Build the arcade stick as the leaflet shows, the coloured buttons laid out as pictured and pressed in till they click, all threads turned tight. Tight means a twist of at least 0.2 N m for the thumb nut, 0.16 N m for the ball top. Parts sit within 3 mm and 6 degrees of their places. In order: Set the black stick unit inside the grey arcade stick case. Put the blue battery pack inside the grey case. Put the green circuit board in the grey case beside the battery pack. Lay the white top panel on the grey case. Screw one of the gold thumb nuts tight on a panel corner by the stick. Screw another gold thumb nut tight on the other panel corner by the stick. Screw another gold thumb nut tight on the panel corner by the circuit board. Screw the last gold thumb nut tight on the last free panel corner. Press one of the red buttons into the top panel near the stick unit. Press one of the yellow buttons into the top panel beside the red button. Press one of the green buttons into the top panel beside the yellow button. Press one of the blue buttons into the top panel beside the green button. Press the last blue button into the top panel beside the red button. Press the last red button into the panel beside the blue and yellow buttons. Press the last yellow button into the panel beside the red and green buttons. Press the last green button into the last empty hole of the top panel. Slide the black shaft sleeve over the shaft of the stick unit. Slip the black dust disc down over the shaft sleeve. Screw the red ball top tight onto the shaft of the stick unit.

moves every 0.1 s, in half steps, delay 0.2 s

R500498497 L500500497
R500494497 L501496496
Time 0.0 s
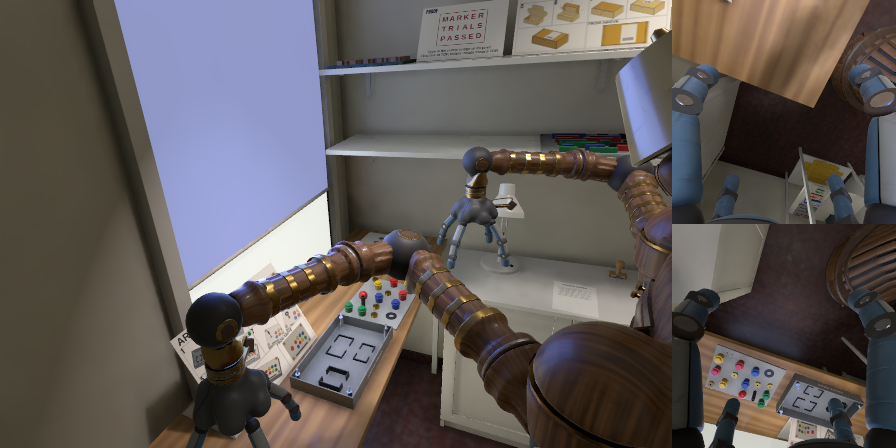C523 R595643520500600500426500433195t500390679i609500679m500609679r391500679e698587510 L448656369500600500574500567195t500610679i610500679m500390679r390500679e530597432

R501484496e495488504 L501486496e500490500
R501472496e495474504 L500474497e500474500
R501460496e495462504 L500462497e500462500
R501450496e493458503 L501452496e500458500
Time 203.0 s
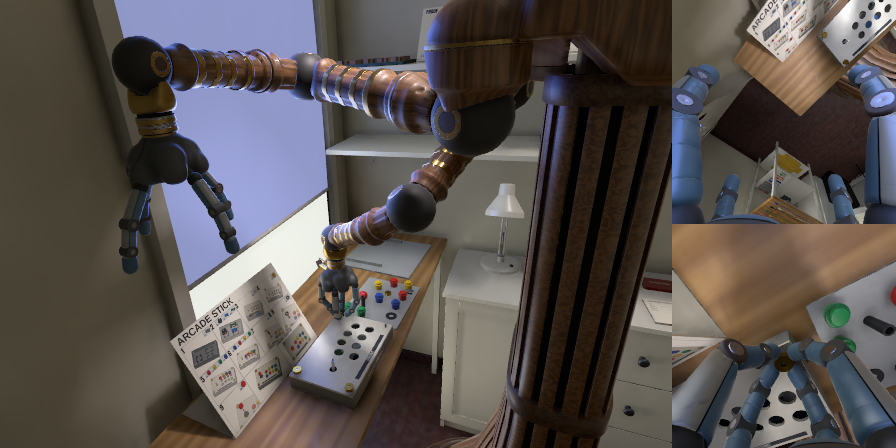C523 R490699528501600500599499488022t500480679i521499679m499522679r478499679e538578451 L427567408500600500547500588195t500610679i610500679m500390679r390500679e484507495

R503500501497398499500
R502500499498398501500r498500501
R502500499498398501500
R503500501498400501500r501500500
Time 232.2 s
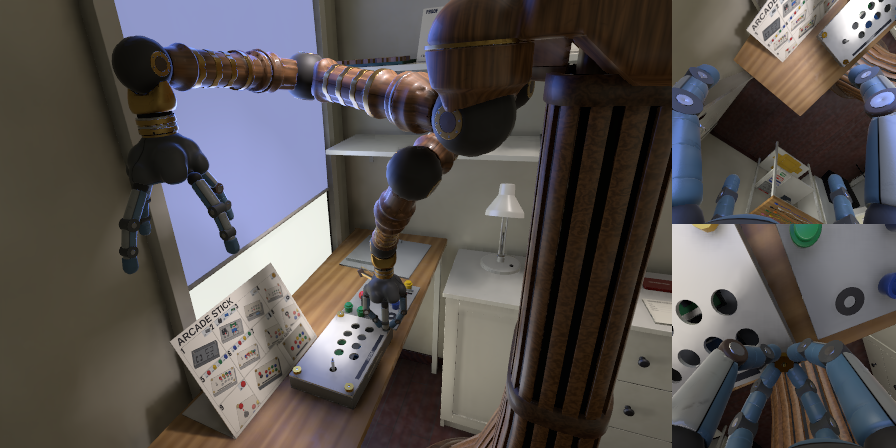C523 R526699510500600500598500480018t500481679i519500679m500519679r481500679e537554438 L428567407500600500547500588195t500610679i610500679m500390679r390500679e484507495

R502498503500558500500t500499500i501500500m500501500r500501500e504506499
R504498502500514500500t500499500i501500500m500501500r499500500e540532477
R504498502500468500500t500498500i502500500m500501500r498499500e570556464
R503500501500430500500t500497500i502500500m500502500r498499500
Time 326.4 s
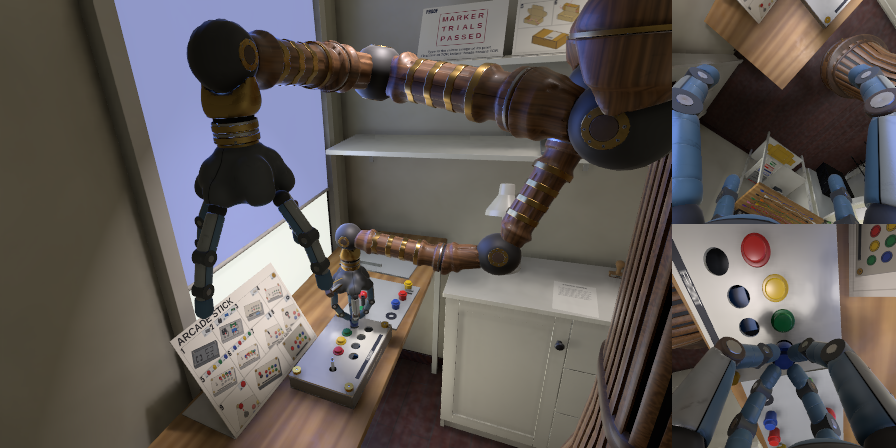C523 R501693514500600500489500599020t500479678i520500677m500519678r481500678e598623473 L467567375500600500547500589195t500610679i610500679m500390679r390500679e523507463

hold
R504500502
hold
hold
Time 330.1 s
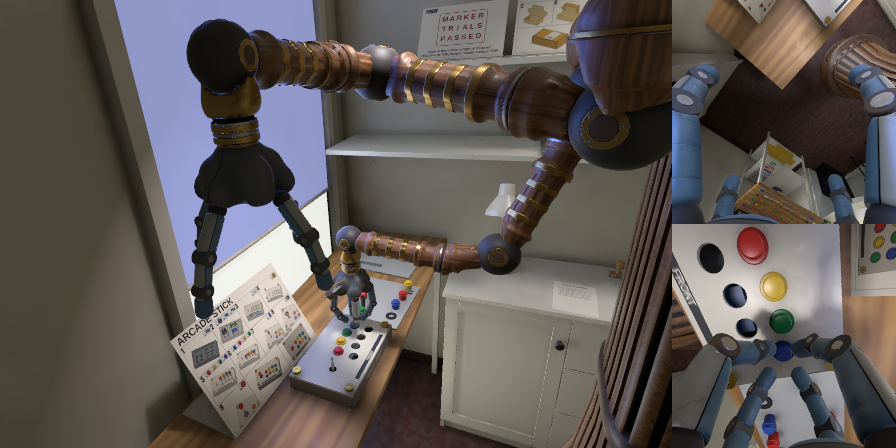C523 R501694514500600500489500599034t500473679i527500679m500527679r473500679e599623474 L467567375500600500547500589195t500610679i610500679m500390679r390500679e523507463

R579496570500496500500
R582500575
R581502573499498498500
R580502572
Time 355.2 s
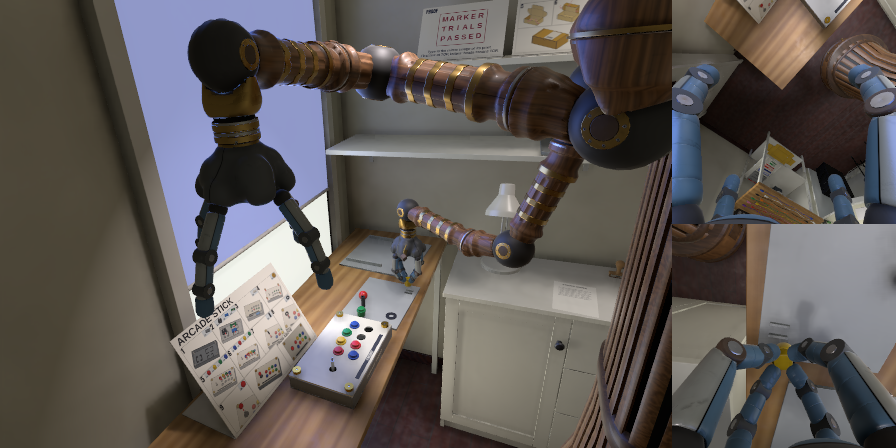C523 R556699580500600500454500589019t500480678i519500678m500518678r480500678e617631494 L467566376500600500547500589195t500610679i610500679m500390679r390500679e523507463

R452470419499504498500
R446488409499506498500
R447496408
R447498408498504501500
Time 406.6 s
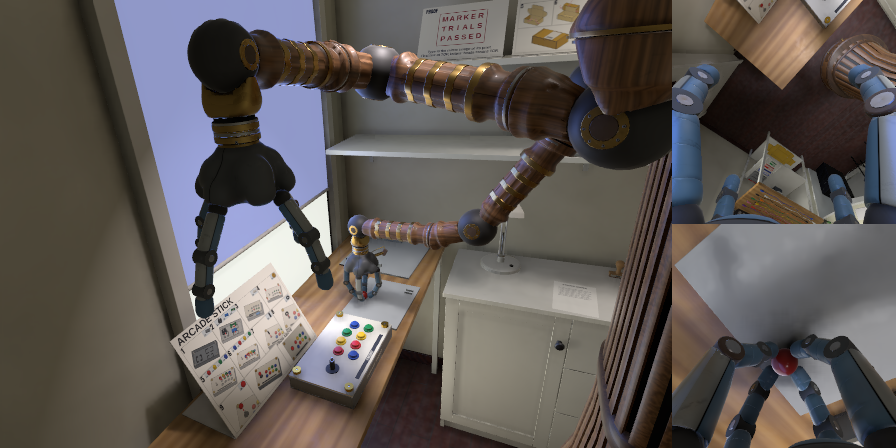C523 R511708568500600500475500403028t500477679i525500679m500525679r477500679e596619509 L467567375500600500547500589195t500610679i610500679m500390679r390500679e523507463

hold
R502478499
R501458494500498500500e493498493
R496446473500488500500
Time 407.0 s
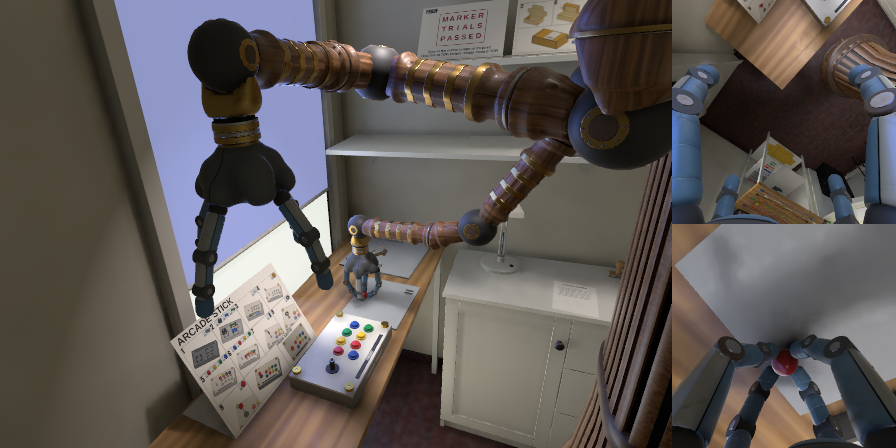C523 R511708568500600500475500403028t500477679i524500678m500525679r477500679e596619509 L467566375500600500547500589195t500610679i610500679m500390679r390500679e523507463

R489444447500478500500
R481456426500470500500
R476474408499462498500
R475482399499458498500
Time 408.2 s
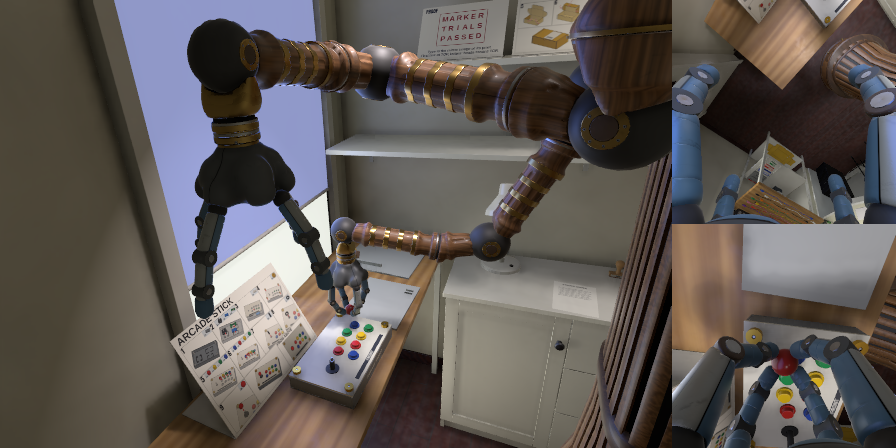C523 R497690517500600501548501412028t500477679i524500678m500525679r477500679e599624493 L467567375500600500547500589195t500610679i610500679m500390679r390500679e523507463

R477482402500460500500
R477482402500458500500
R478484404498458501500
R475482403498460501500
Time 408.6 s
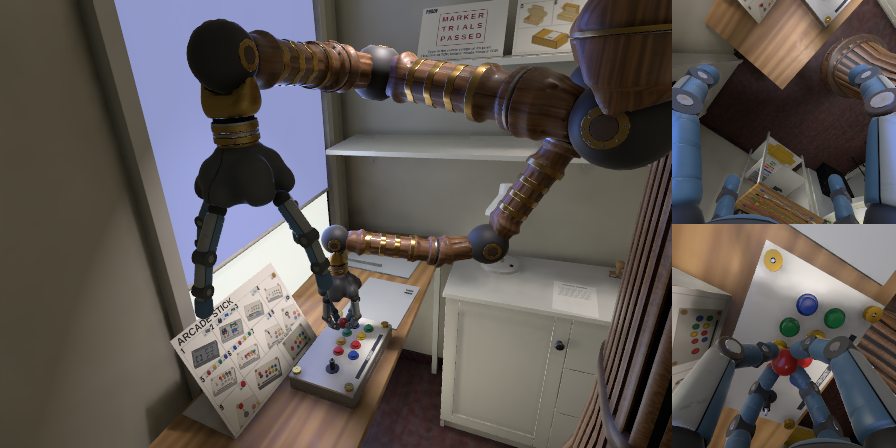C523 R491686495501600501573500431028t500477679i524500678m500525679r477500679e596622488 L467567375500600500547500589195t500610679i610500679m500390679r390500679e523507463

R477484405498460501500
R479484413498464501500
R484492426498470501500
R491508455498480501500
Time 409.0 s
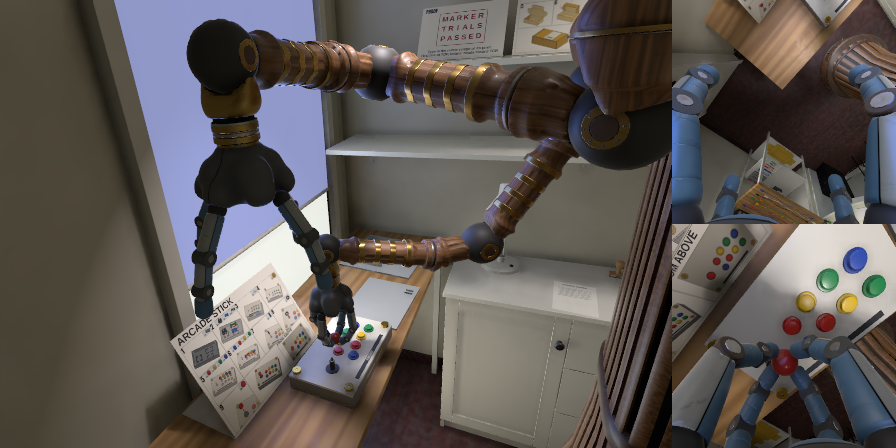C523 R485683474500600501590500457028t500477679i524500678m500525679r477500679e590619483 L467567375500600500547500589195t500610679i610500679m500390679r390500679e523507463

R500524483t500508496i488501494m499487493r511499494
R503520498
R503504501498500501500
hold
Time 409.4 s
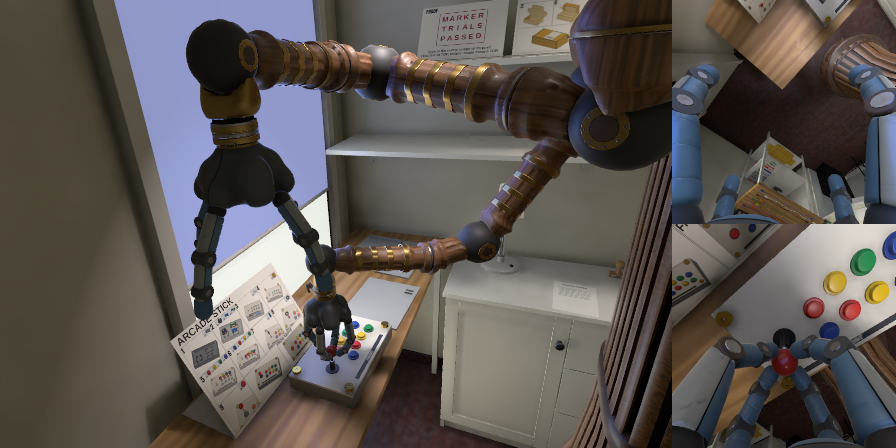C523 R483686465500600501595500468027t500477679i524500678m500525679r477500679e587616480 L467567375500600500547500589195t500610679i610500679m500390679r390500679e523507463

R504498502
hold
hold
R504498502
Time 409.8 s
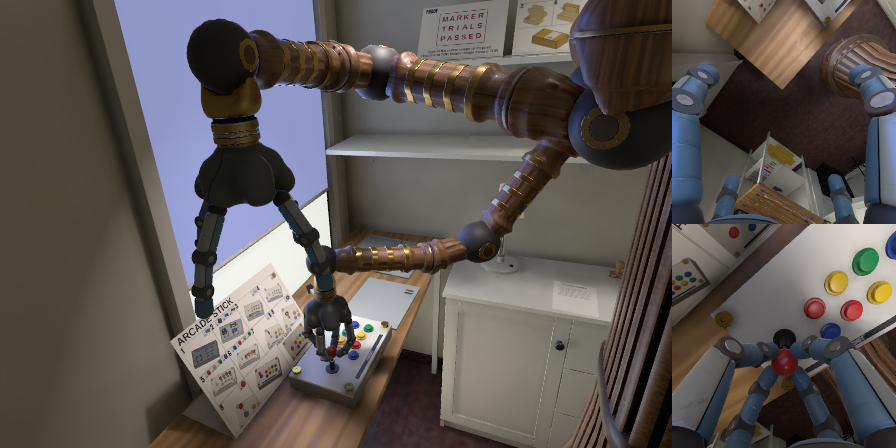C523 R483686466500600500595500468027t500477679i524500678m500524678r477500678e587616480 L467567375500600500547500589195t500610679i610500679m500390679r390500679e523507463

hold
R504498502
R504498502
hold
hold
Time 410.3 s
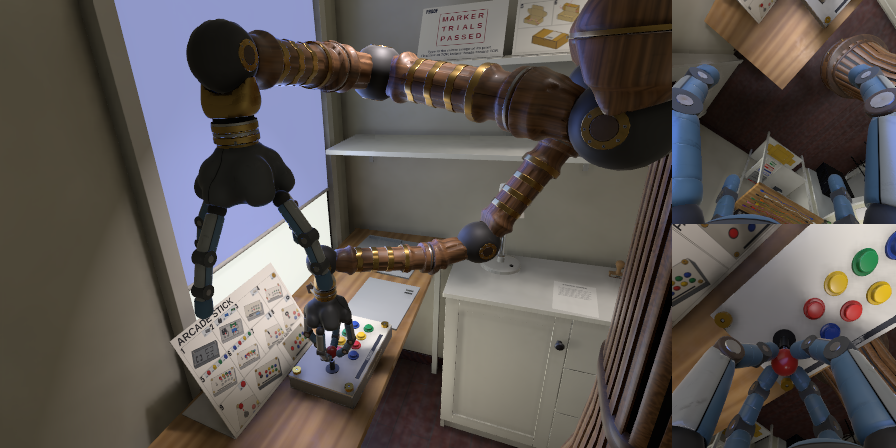C523 R483686466500600500595500468027t500477679i524500678m500524678r477500678e587617480 L467567375500600500547500589195t500610679i610500679m500390679r390500679e523507463

R503504501e493496493
R503510501
R503512501
R504510502
R504506502
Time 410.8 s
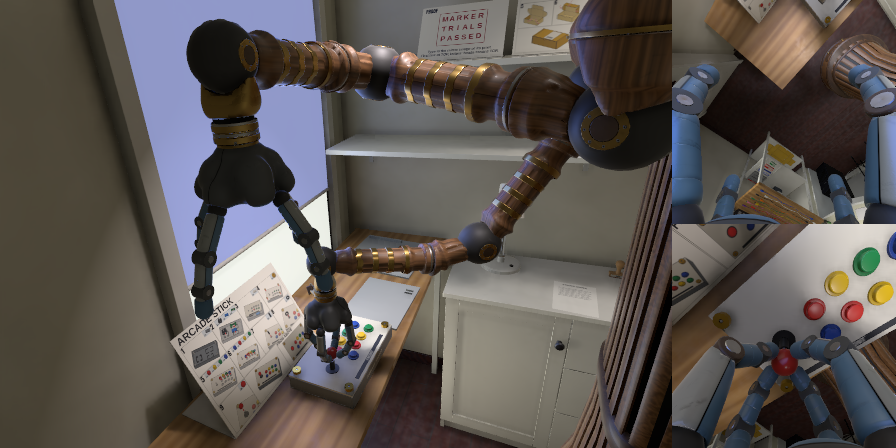C523 R483688466500600500595500468027t500477679i524500678m500524678r477500678e587617479 L467567375500600500547500589195t500610679i610500679m500390679r390500679e523507463

hold
hold
R506502501500516500500i489499495m501487494r512501495
R506502501500536500500
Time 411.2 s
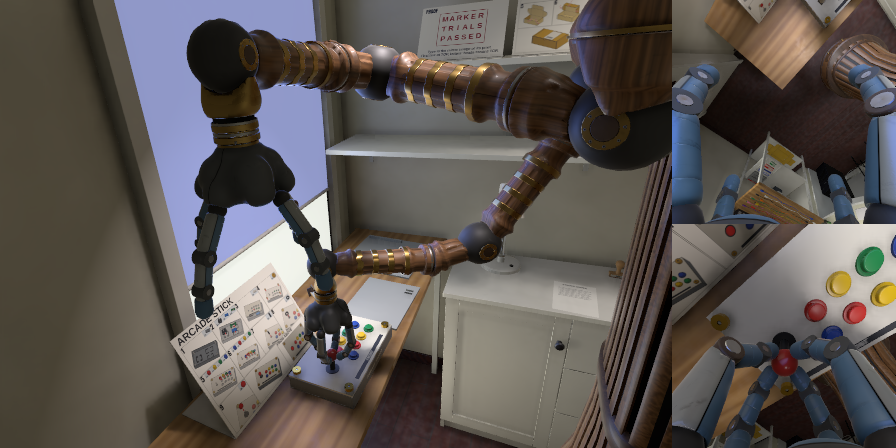C523 R483689466500600500595500468027t500477679i524500678m500525678r477500678e587617480 L467567375500600500547500589195t500610679i610500679m500390679r390500679e523507463

R507502503500564500500
R507502503500588500500
R506502501499600498500
R506502501499602498500
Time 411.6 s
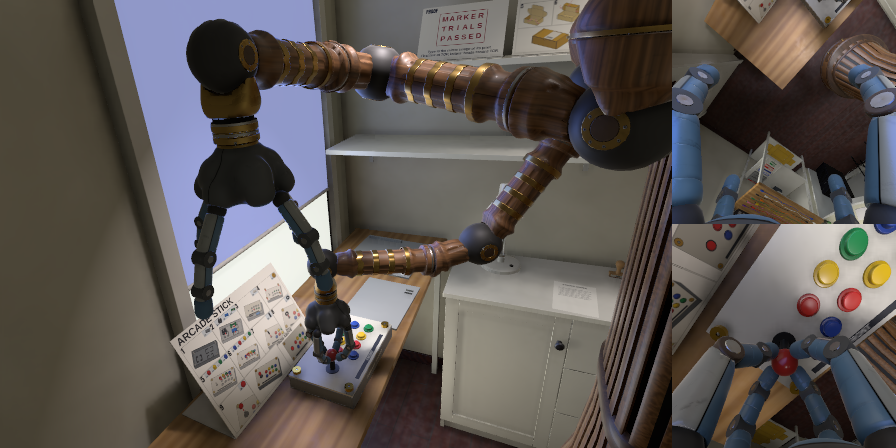C523 R483689466500600500583500444027t500477679i524499678m501524678r477500679e588617478 L467567375500600500546500589195t500610679i610500679m500390679r390500679e523507463

R506502501500602500500
R506502501502602499500e496494476
R506502501500602500500i488501494m499487494r511499494
R506502501500600500500
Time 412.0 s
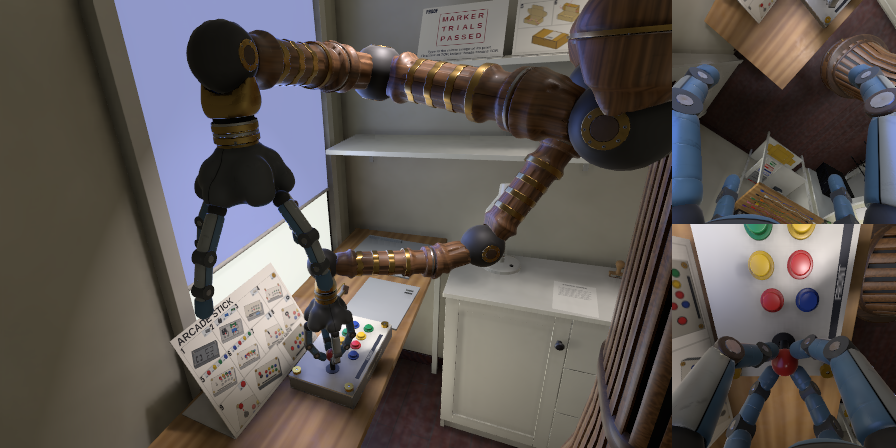C523 R483689466500600500522500402027t500477679i524499678m501525678r477501679e588617475 L467567375500600500547500589195t500610679i610500679m500390679r390500679e523507463

R506500501499600498500
R504500499499602498500
R503500501500602500500
R503500501500600500500e493490476
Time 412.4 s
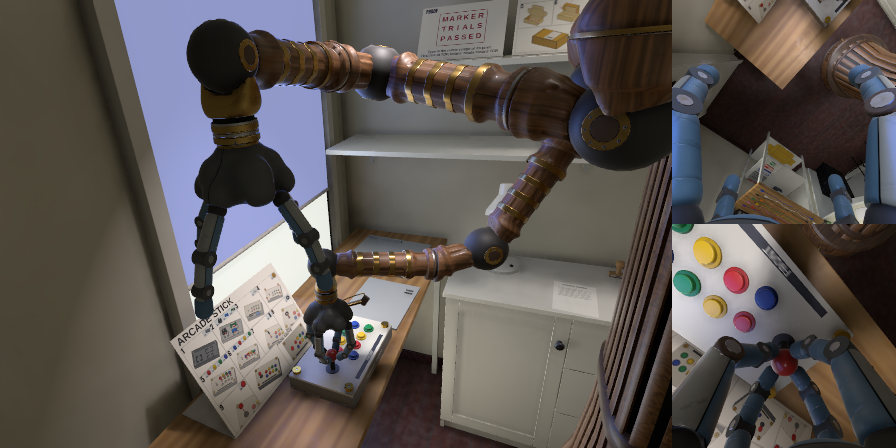C523 R483689466500600500448500414027t500477679i524500678m500525678r477500678e588617471 L467567375500600500547500589195t500610679i610500679m500390679r390500679e523507463

R503500501500600500500
R503500501500600500500
R503500501500600500500
R503500501500600500500
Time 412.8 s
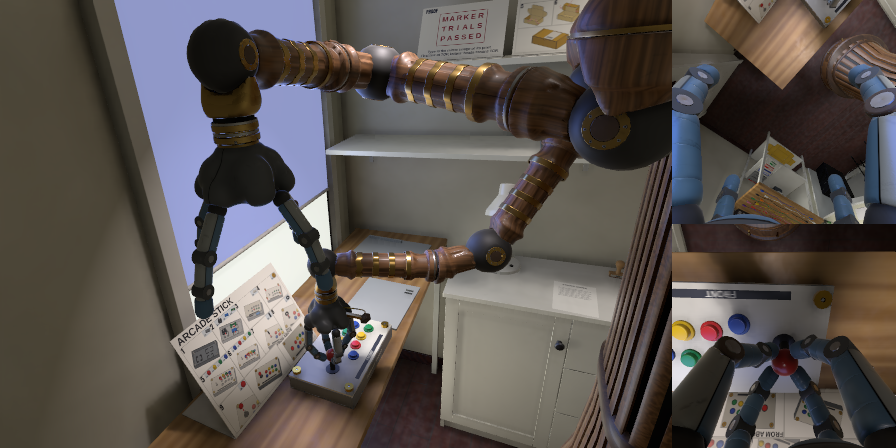C523 R484689466500600499403500475027t500477679i524500678m500525678r477500678e589616466 L467567375500600500547500589195t500610679i610500679m500390679r390500679e523507463

R503500501500600500500
R504500502503600501500
R504500502503600501500
R502500503500600500500e489486473
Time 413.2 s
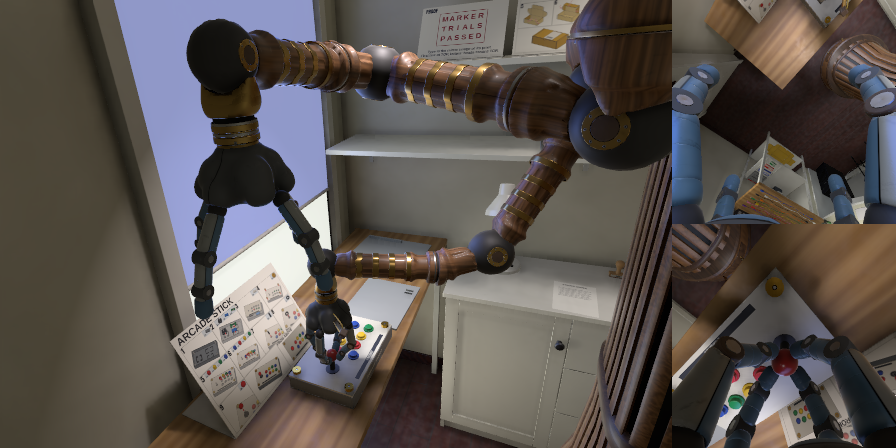C523 R484689466500600499413500549027t500477679i524500678m500524678r477500678e588615462 L467567375500600500546500589195t500610679i610500679m500390679r390500679e523507463

R502500503500600500500
R504500502500600500500
R504500502501600502500
R504500502503600501500
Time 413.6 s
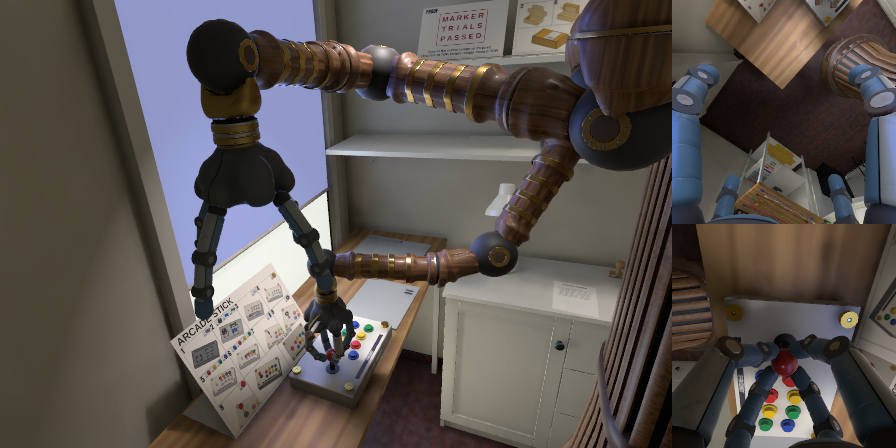C523 R483689466500600499471501596027t500477679i524499678m501524678r477500678e588613457 L467567375500600500546500589195t500610679i610500679m500390679r390500679e523507463

R504500502502600499500
R502500503500600500500i488502494m498488494r511499495
R504500502500600500500i490502495m498489495r510499495
R505500504502582499500t500504498i495501498m500495498r505500498
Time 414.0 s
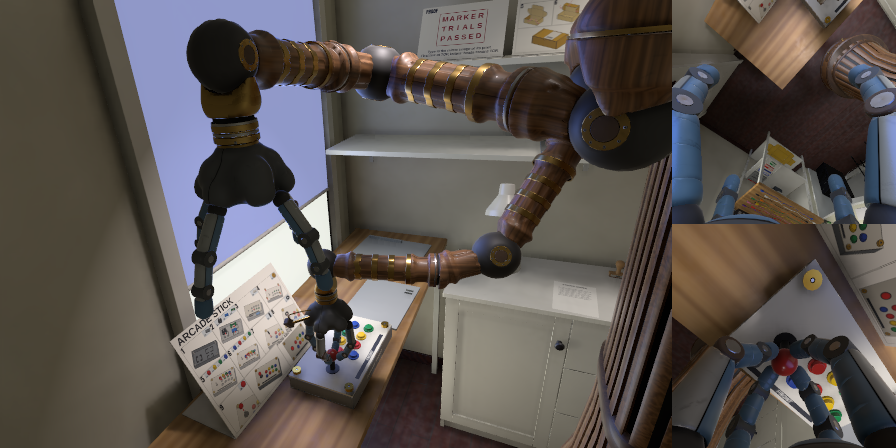C523 R483689466500600500545500589027t500477679i524499678m500524678r477500678e587611452 L467567375500600500547500589195t500610679i610500679m500390679r390500679e523507463

R504500502502554499500t500499500i500499500m501500500r500501500e489484483
R504500502503518501500t500499500i501500500m501501500r499500500
R504500502501482502500t500498500i502500500m500502500r499500500
R504500502500446500500t500498500i502500500m500502500r498500500
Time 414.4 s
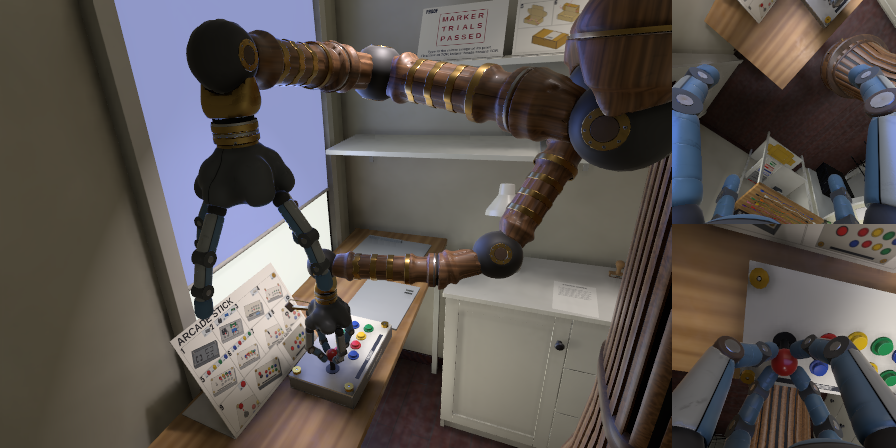C523 R483689466500600500588500548029t500476679i525499678m500525679r476500679e586609448 L467567375500600500547500589195t500610679i610500679m500390679r390500679e523507463

R504500502500418500500t500496500i504500500m500504500r497501500
R502498503500402500500t500495499i505500500m500504500r495501499
R503498501500398500500t500495499i504501500r496500500
R503498501500400500500t500498500i502501500
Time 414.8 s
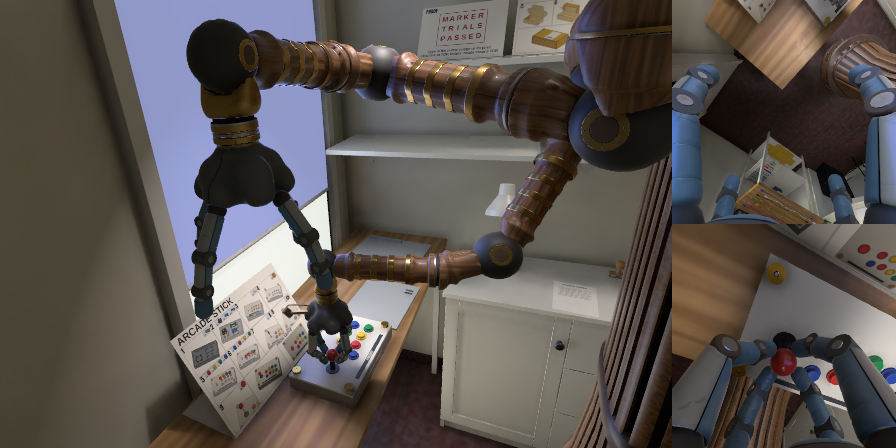C523 R484689466500600500566500575035t500473679i527499678m500527679r473500679e587610450 L467567375500600500547500589195t500610679i610500679m500390679r390500679e523507463

R503498501498400501500
R503498501498400501500
R503498501500400500500e493500519
R503498501500402500500
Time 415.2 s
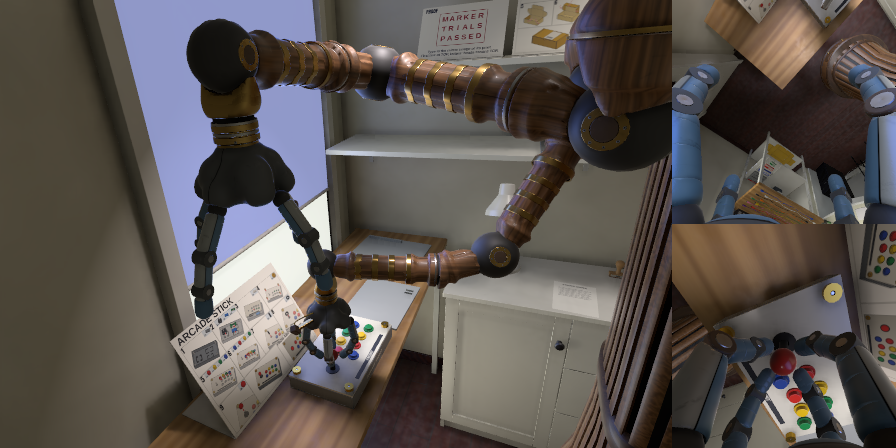C523 R484689466500600500495500600042t500469679i531500678m500530679r470500679e588613456 L467567375500600500547500589195t500610679i610500679m500390679r390500679e523507463

R504498502499402498500
R504498502499400498500
R503498501498400501500
R503500501498400501500
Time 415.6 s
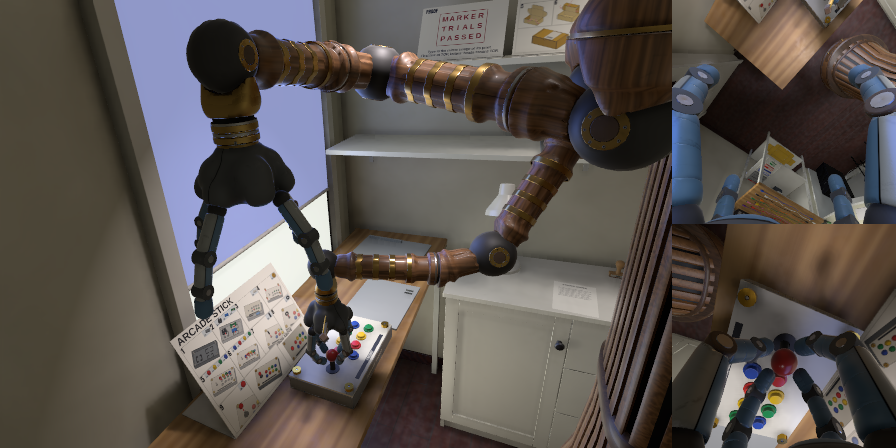C523 R484689466500600501427500569042t500469679i531500678m500530679r470500679e589615460 L467567375500600500547500589195t500610679i610500679m500390679r390500679e523507463

R503498501500400500500
R504498502500400500500
R503498501500400500500e490496514
R501498502500402500500
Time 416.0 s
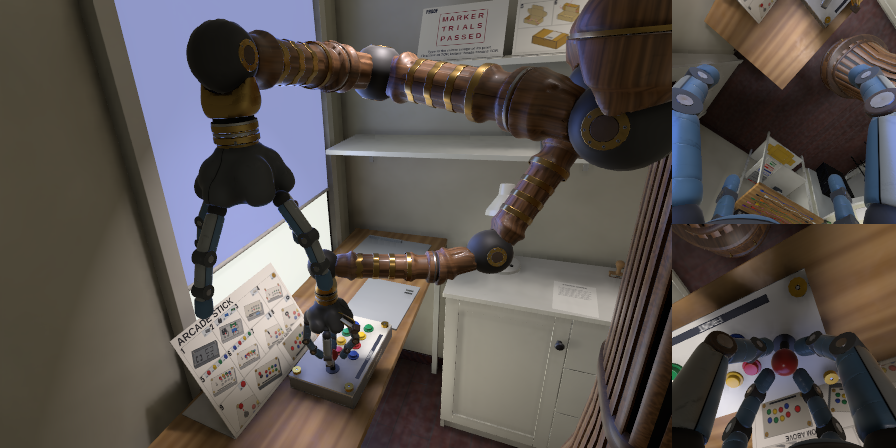C523 R484689466500600500400500499042t500469679i531500678m500530679r470500679e589616465 L467567375500600500547500589195t500610679i610500679m500390679r390500679e523507463

R502498499500402500500
R504498502499400498500
R504498502499400498500
R504498502498400501500
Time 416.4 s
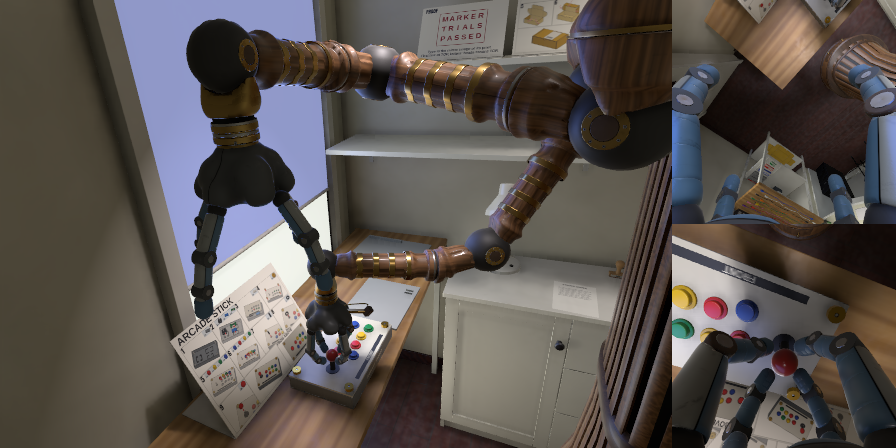C523 R483689466500600501428500430042t500469679i531500678m500530679r470500679e589616469 L467567375500600500547500589195t500610679i610500679m500390679r390500679e523507463

R503498501498400501500
R503498501500400500500t500501500r501500500
R503500501500418500500t500505500i496500500m500495500r505500500e491496508
R504502502500442500500t500505500
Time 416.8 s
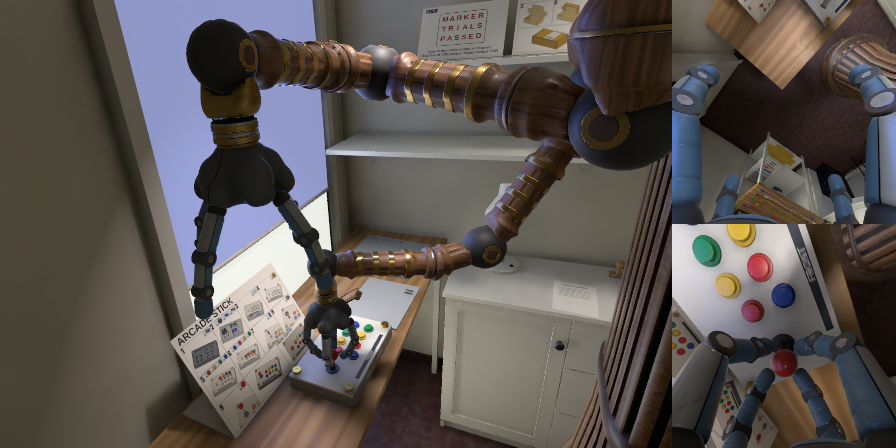C523 R483689466500600500497500400042t500469679i531500678m500530679r470500679e588617474 L467567375500600500547500589195t500610679i610500679m500390679r390500679e523507463

R504500499500468500500t500505500m500495500r505500500
Rt500505500i496500500m500495500r505500500
R504498502498498501500t500505500i496500501m500500499r502500500
Rt500500499i496500500m500501499r500500499
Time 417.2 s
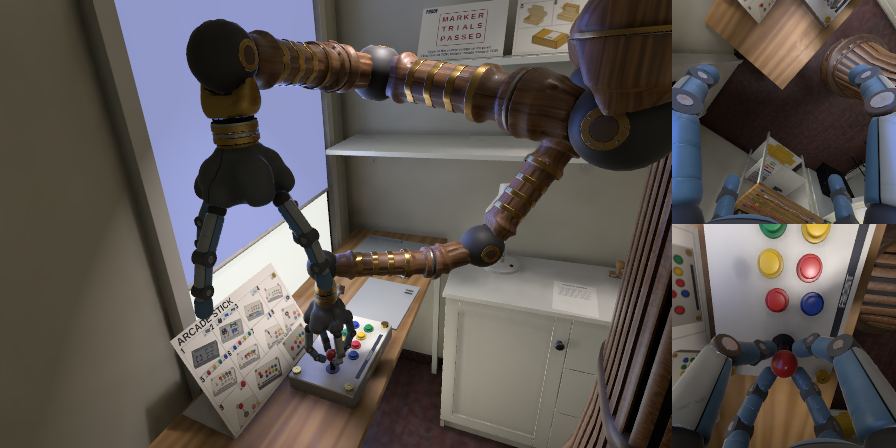C523 R483690466501600500543500410033t500474679i527500678m500526679r474500679e588617475 L467567375500600500547500589195t500610679i610500679m500390679r390500679e523507463

Rt500502499i499500500m500497499r503500499
Rt500505497i496500497m500491497r509500496
R503500501500516500500t500508497i493500496m500488496r512500495
R503500501500538500500
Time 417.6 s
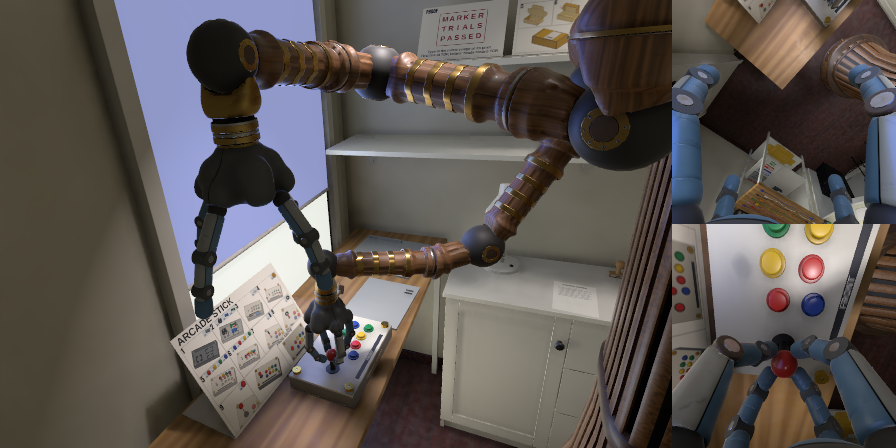C523 R484690466500600500544500410032t500475679i525500679m500527679r474500679e588617476 L467567375500600500547500589195t500610679i610500679m500390679r390500679e523507463

R503498501500562500500m499490496
R503498501500584500500t500507497i491501496m499489495r511499495
R503498501500596500500t500509496i490501495m498487494r513499494
R503498501500600500500i489501495
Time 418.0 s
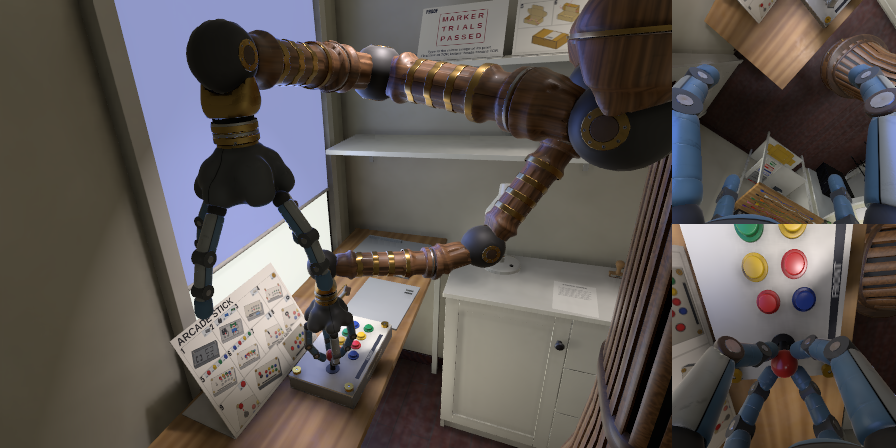C523 R483690466500600500518500402029t500477679i524500678m501525679r476500679e588617475 L467567375500600500546500589195t500610679i610500679m500390679r390500679e523507463

R503498501502602499500
R503498501502602499500e493490476
R504498502500602500500
R503498501501602502500
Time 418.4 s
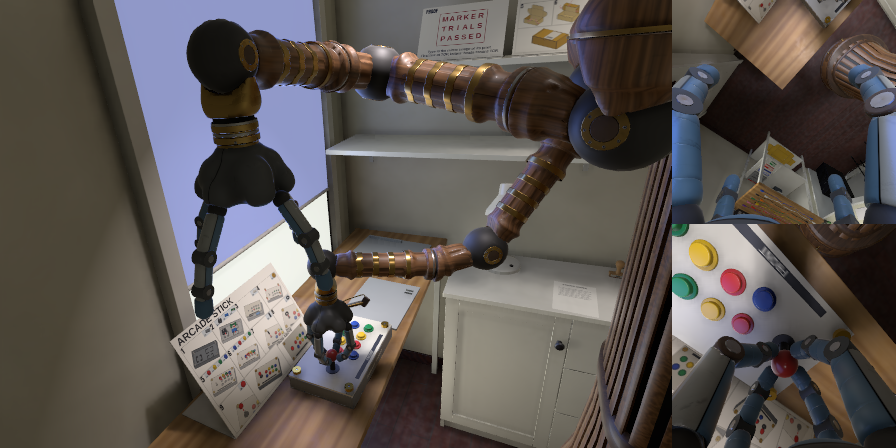C523 R484690466500600500446500416028t500477679i524500678m501525679r476500679e588617471 L467567375500600500547500589195t500610679i610500679m500390679r390500679e523507463

R503498501501602502500
R504498502500602500500
R502498503500602500500
R501498502500602500500e490486475
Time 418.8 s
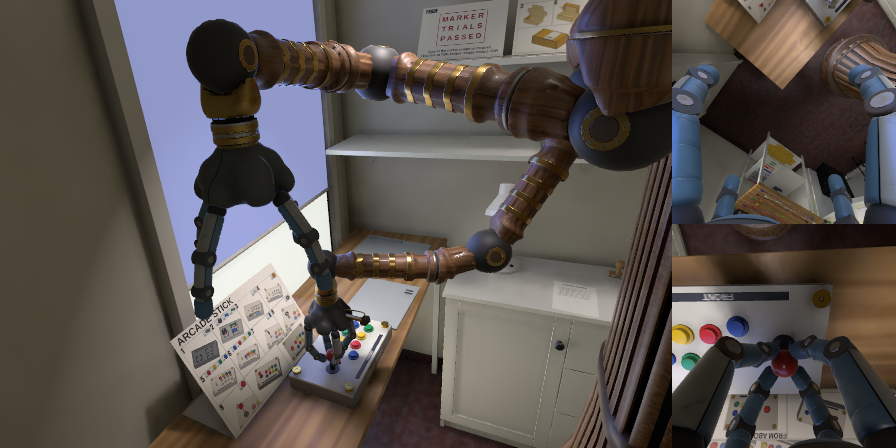C523 R484690466500600500402500478028t500477679i524500678m501525679r476500679e589616466 L467567375500600500546500589195t500610679i610500679m500390679r390500679e523507463

R503498501500602500500
R504500499500602500500
R504498502502602499500
R504498502502602499500
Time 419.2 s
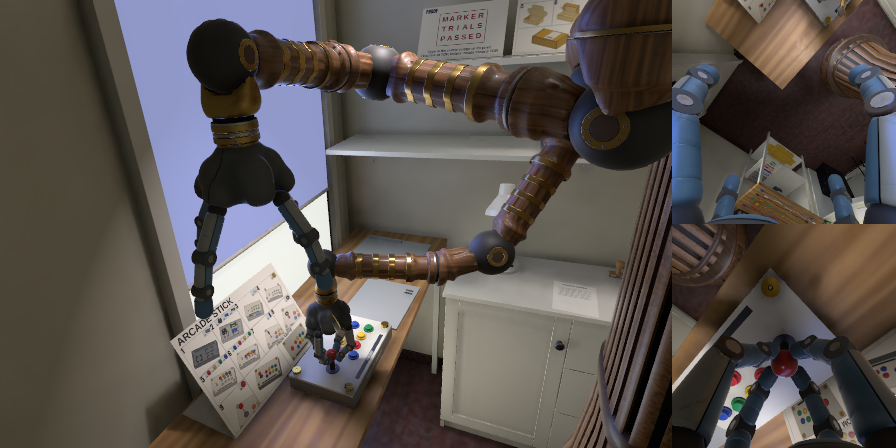C523 R483690466500600499415500553028t500477679i524500678m501525679r476500679e589615461 L467567375500600500547500589195t500610679i610500679m500390679r390500679e523507463

R504498502500602500500
R504498502501602502500
R503498501501602502500i489502495m497487494r513498494e489486473
R503500501500602500500
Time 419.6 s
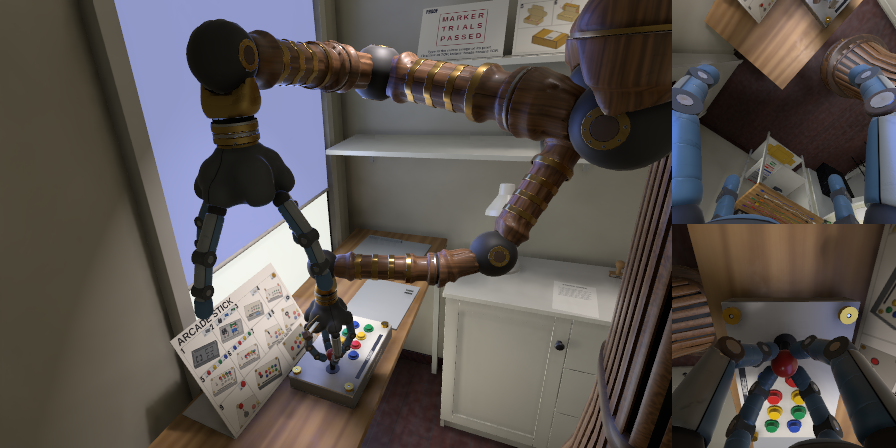C523 R484690466500600499478501597028t500477679i524500678m500525679r476500679e588613457 L467567375500600500547500589195t500610679i610500679m500390679r390500679e523507463

R503500501502602499500
R504498502502602499500
R504498502500590500500t500504498i495500497m499493497r507499497
R506498501500572500500t500499500i500499500m501500500r501500500
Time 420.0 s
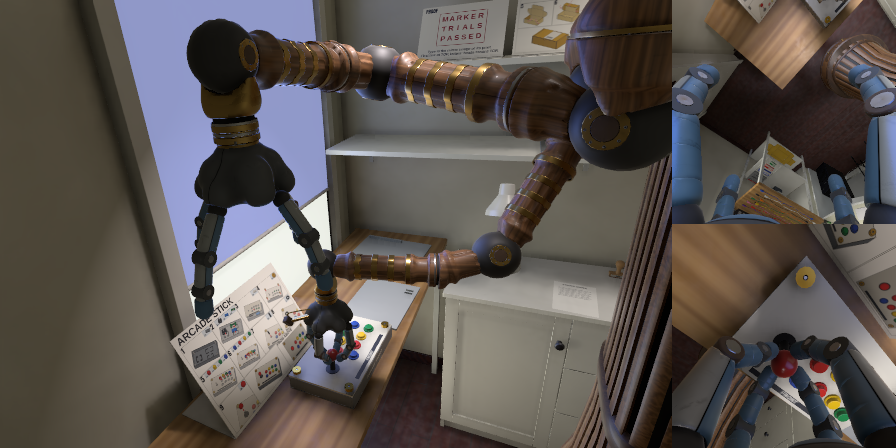C523 R483690466500600500553500585028t500477679i524501678m500525679r476500679e587611452 L467567375500600500547500589195t500610679i610500679m500390679r390500679e523507463

R504498499503534501500i501500500m500501500r499500500
R503498501503484501500t500499500i501501500m500502500r498500500
R504500502500442500500t500499500i502501500m499502500r498500500
R504500502500416500500t500498500i503500500m500503500r498500500
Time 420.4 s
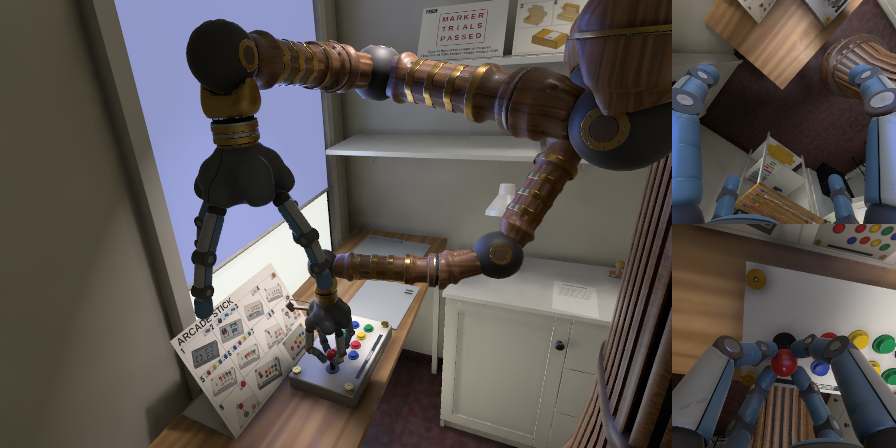C523 R483690466500600500588500548031t500475680i525499679m500525679r475500680e587609448 L467567375500600500547500589195t500610679i610500679m500390679r390500679e523507463

R503498501500402500500t500494499i505500500m500505500r495501499e495504521
R503498501500398500500m500504500r496501499
R503498501500398500500t500497499
R503498501498398501500r499500500
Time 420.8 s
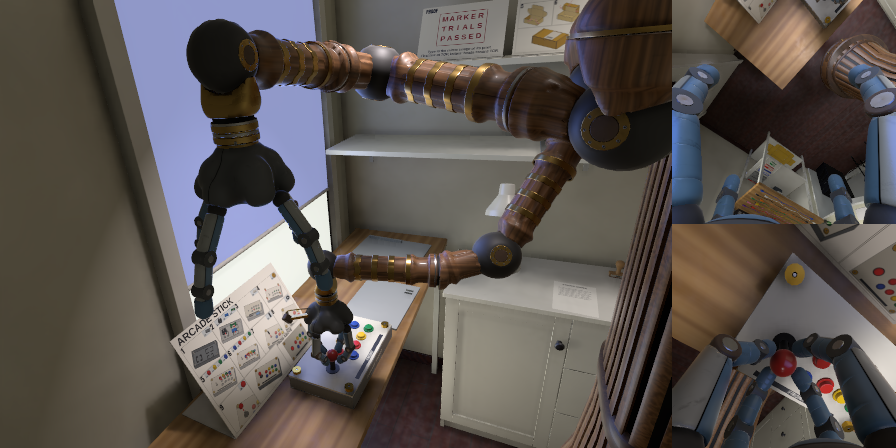C523 R484690466500600501547500588037t500472680i528500679m500529679r472499680e588611452 L467567375500600500547500589195t500610679i610500679m500390679r390500679e523507463

R504498502497398499500t500501500
R504498502500398500500
R503498501500398500500
R503500501499398498500
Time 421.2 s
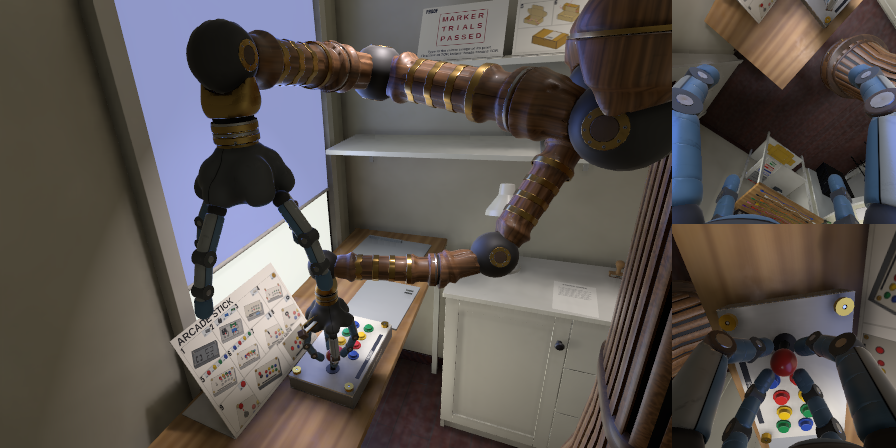C523 R484690466500600500471500596043t500469679i531500679m500531679r469500679e588614458 L467567375500600500547500589195t500610679i610500679m500390679r390500679e523507463

R503498501497398499500e490498517
R503498501498398501500
R503498501500400500500
R504498502500400500500
